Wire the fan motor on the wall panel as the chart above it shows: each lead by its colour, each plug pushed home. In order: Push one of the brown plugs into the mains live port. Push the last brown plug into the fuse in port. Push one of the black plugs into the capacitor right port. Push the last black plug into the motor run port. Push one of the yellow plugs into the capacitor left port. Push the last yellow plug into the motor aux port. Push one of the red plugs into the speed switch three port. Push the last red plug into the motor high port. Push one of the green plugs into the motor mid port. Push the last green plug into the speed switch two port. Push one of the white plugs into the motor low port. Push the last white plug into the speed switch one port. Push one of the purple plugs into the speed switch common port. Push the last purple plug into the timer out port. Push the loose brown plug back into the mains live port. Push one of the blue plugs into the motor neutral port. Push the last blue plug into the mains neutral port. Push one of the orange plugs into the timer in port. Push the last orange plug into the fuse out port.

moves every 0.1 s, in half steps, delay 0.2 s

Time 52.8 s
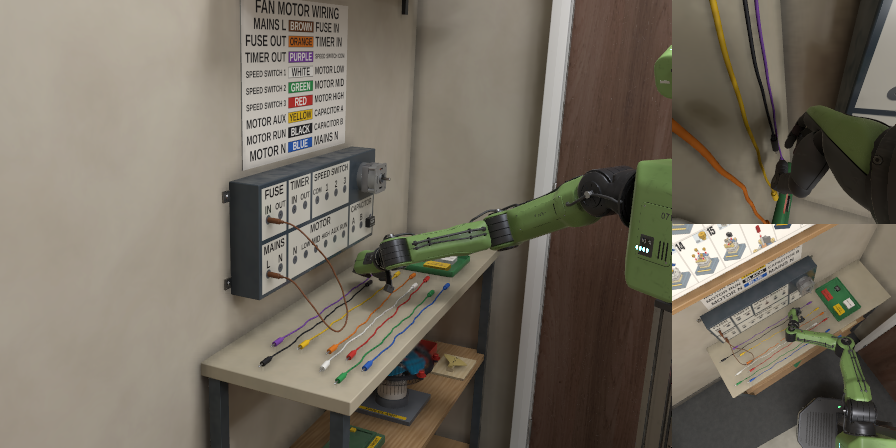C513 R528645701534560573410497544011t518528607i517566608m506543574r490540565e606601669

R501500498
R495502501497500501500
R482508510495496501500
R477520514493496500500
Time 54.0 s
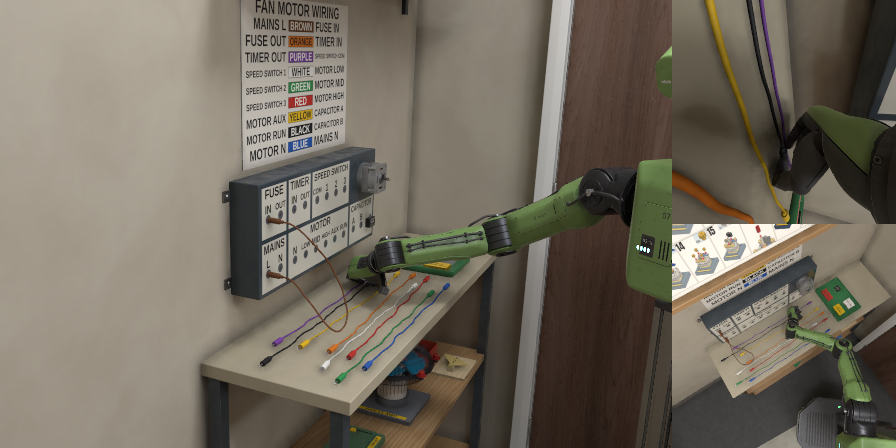C513 R524650703531564570409498542006t518533607i517564609m506543574r490540565e604604667

hold
Rt500501500
Rt500502500
hold
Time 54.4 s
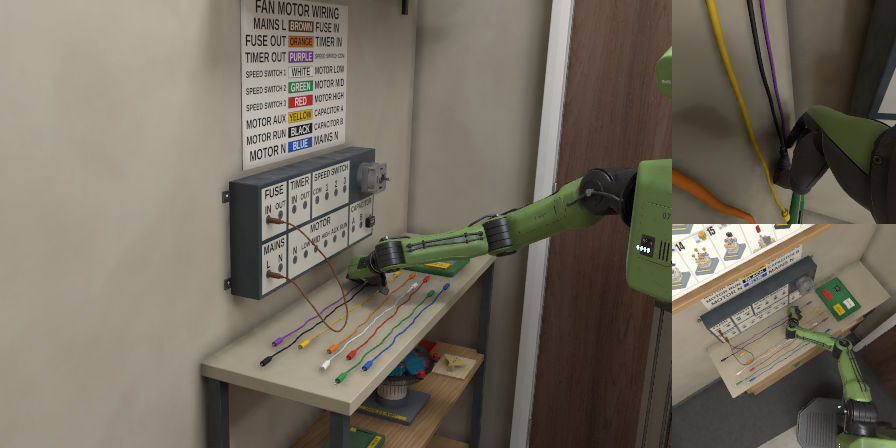C513 R524651703531564570409498542005t518534606i517566608m506543574r490540565e604604667

hold
Rt500501500
hold
Rt500498499i500498499
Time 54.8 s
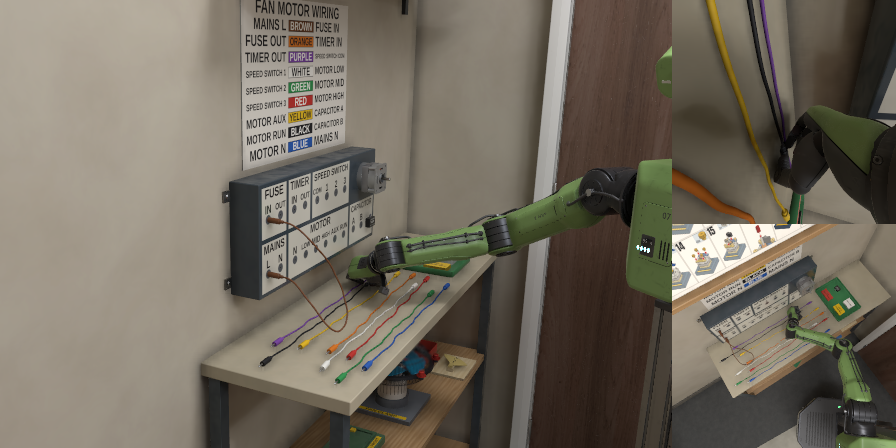C513 R524651703531564570409498542004t517535607i517566608m506543574r490540565e604604667

Rt501501498i501495498m500500498r500500498
Rt501505497i502492497m500500497r500500497
Rt501506497i502492497m500500497r500500497
Rt500500502i500501501m500500502r500500502
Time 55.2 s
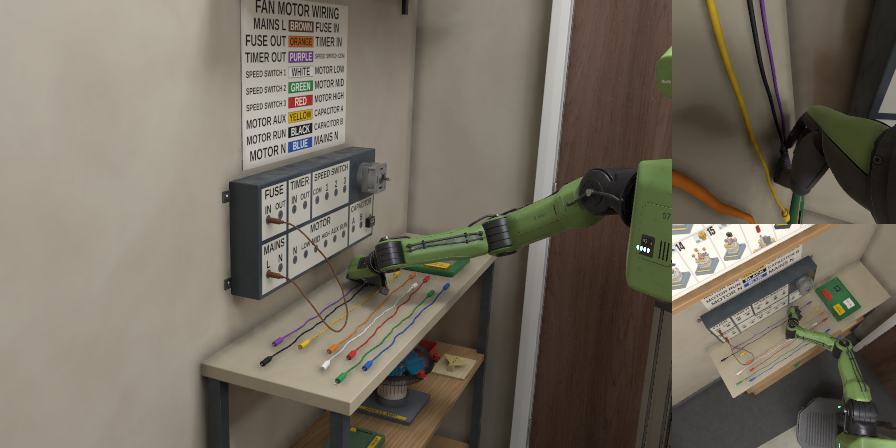C513 R524651703531564570409498542004t518536605i518565607m506543573r490540564e604604667

Rt499494502i499501501
Rt499498501i500497500m500500502r500500502
Rt500503498i501493498m500500497r500500497
Rt501506497i502491497r500500497
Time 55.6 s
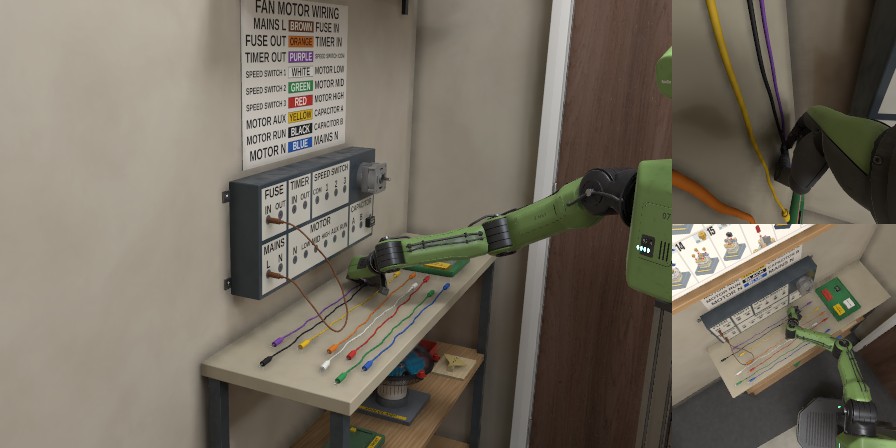C513 R524651703531564570409498542003t518536606i518564607m506543573r490540565e604604667

Rt500502501i500501500m500501502r500500502
Rt500496501i500500501r500500503
Rt500499500i501497499m500500502r500500501
Rt500503497i501493497m500500497r500500497
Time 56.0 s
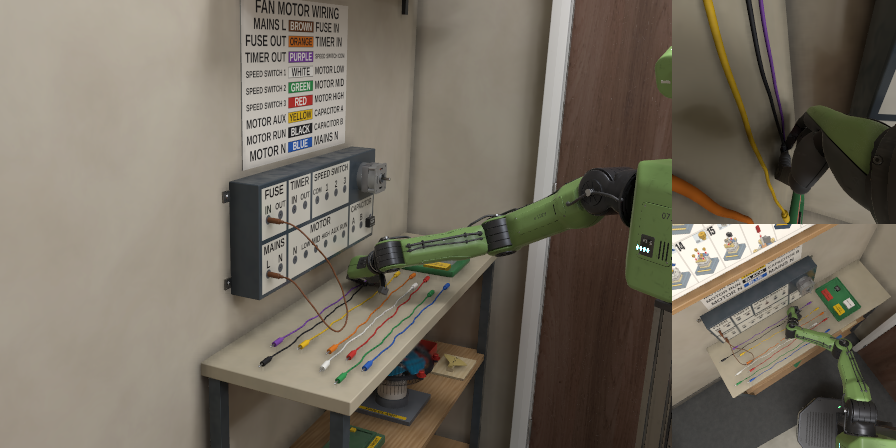C513 R524651703531564570409498542000t518538605i518563607m506543573r490540565e604604667

R503506499t501506497i502491496
Rt500499502i500501501m500500502r500500502
Rt500498501i500499500m500500503r500500503
Rt500502500i501496499m500501500r500501500
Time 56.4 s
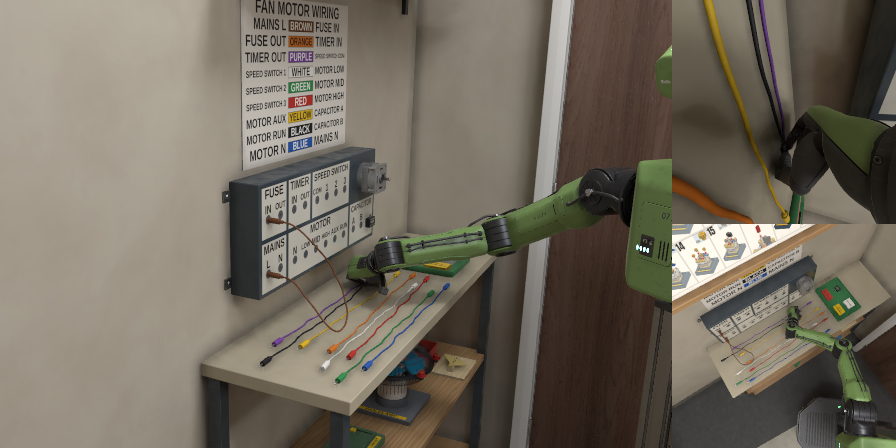C513 R524651703531564570409498542000t518539604i518562607m506543571r490540563e604604667

Rt500506497i501492497m500500497r500500497
R507498497m500500497r500500497
R511478493505502499500m500500497r500500497
R520464486509502496500m500500497r500500497
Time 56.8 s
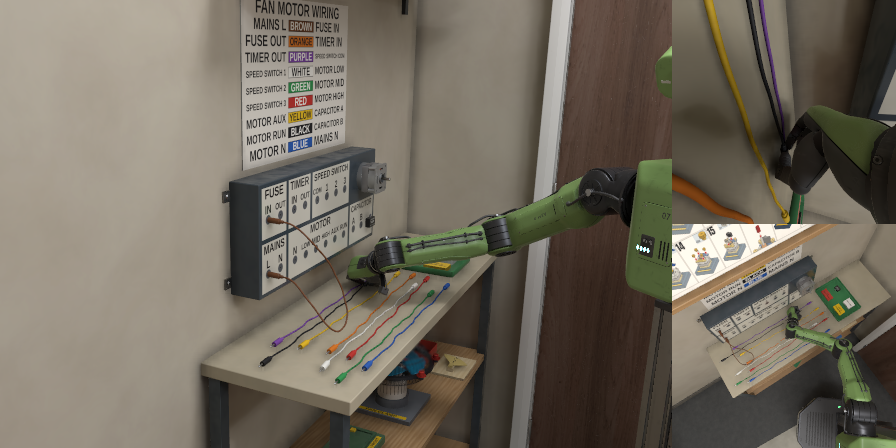C513 R524650703531564570409498542000t518539604i518562607m506543571r490540563e604604667

R529464475512500496500i501493497m500500497
R521474454508490491500t501506497m500500497r500501497
R491478429504470481500m500500497
R461484409501454475500
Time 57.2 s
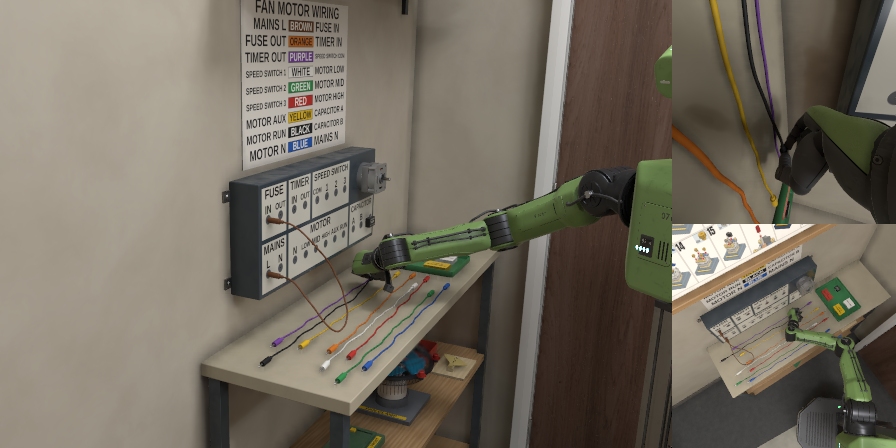C513 R528644699532559574409498541000t517539605i518561607m506543567r490540560e606602669

R442492398497448475500m500501498r500501498
R436494394496452476500
R434488393493456480500
R436486389494460483500
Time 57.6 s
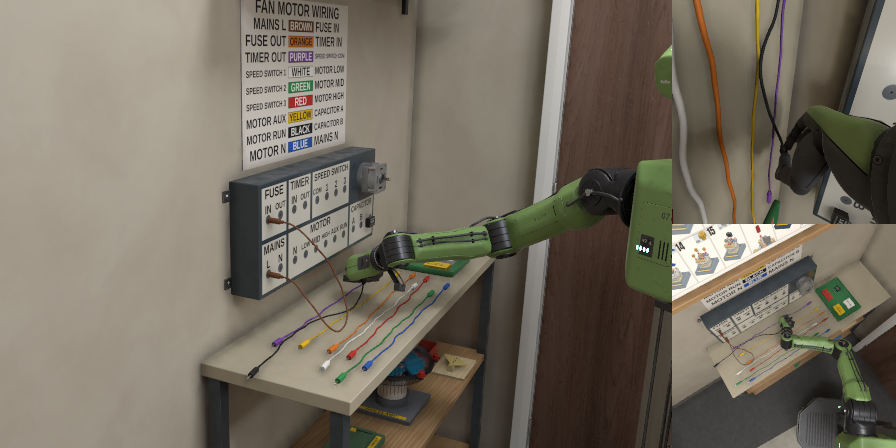C513 R518641681516555582402515509000t518539605i518561607m506544564r490542557e604605666

R440490387495462485500
R443496384495462485500
R446498384495464485500
R455502389497468486500
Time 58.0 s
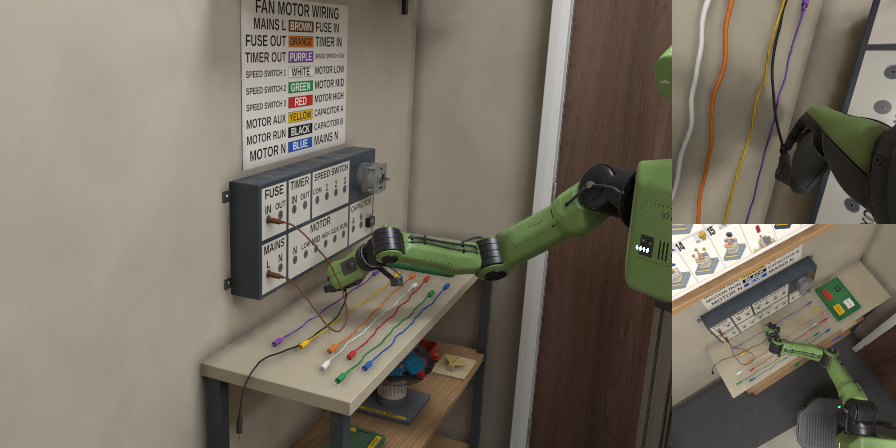C513 R505638659499558581406527479000t518539605i518561607m506545564r490542556e596614651

R468508402497472489500
R482510426498480492500
R490508459
R495506481500498500500
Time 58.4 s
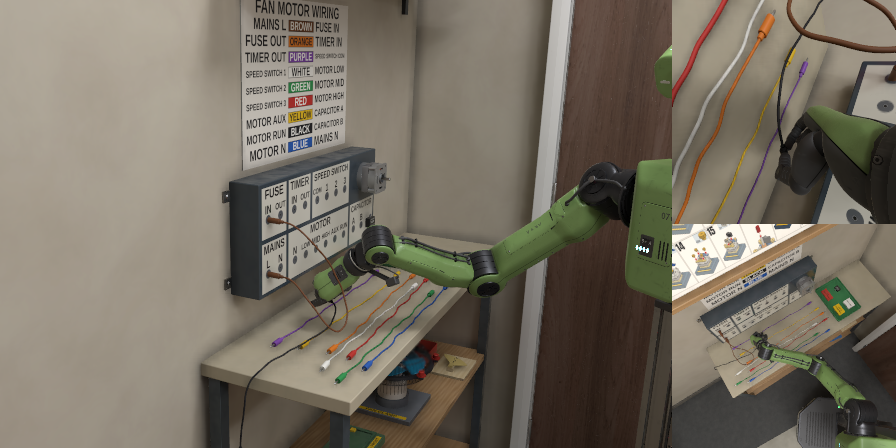C513 R496638639486561578416535458000t518539605i518561607m506545564r490542556e588618635

hold
hold
hold
hold
